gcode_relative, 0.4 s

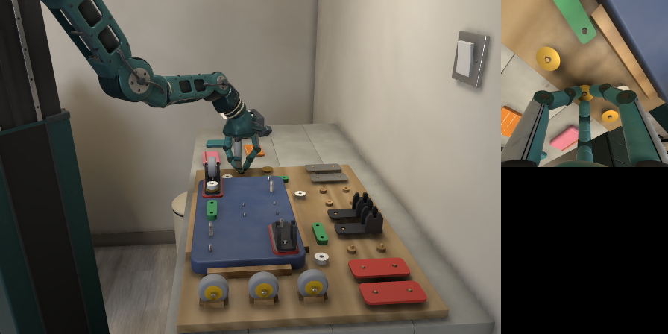R 155 474 843, 0 0 -100, -56 -83 0, 17, tips 0 -14 152, 15 9 152, -16 10 152. Base. Camera 826 -433 1323, -53 75 -40, 82 57 -1

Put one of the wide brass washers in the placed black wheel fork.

G91 G1 X1.1 Y-0.9 Z11.4 A0.0 B0.0 C0.0 S2.0
